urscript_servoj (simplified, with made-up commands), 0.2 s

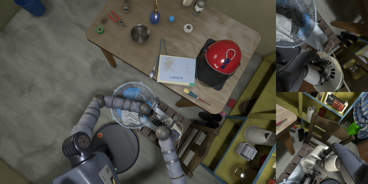R joints 89 3 -99 83 -113 98 -33, 550 35 891, 8 22 -97, 45 -88 -16, 0, tips 16 45 123, 21 54 126, 5 51 124, -12 49 121, -27 52 109. L joints 26 37 -39 102 65 -61 148, 536 80 814, 39 -90 -18, 7 -17 98, 28, tips 15 -24 124, 21 -67 125, 3 -69 125, -12 -63 122, -28 -65 109. Torso joints 656. Camera 413 237 1897, 5 12 -99, 89 -45 -1
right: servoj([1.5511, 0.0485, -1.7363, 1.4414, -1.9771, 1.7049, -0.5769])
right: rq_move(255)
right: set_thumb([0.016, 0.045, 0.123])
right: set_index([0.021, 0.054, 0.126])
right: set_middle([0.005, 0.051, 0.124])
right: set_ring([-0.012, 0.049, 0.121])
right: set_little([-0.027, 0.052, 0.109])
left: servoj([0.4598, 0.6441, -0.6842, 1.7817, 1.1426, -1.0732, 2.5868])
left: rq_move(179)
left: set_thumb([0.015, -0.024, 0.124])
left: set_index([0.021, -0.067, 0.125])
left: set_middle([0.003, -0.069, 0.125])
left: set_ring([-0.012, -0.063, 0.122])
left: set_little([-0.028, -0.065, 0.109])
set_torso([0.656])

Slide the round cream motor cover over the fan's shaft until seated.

right: servoj([1.5489, 0.0342, -1.7327, 1.4349, -1.9738, 1.7027, -0.5729])
right: set_thumb([0.020, 0.080, 0.102])
right: set_index([0.018, 0.025, 0.110])
right: set_middle([0.005, 0.046, 0.121])
right: set_ring([-0.011, 0.043, 0.118])
right: set_little([-0.026, 0.050, 0.108])
left: servoj([0.4691, 0.6184, -0.6979, 1.7675, 1.1285, -1.0714, 2.5936])
left: rq_move(219)
left: set_thumb([0.018, -0.050, 0.116])
left: set_index([0.020, -0.053, 0.121])
left: set_middle([0.004, -0.061, 0.123])
left: set_little([-0.028, -0.064, 0.109])
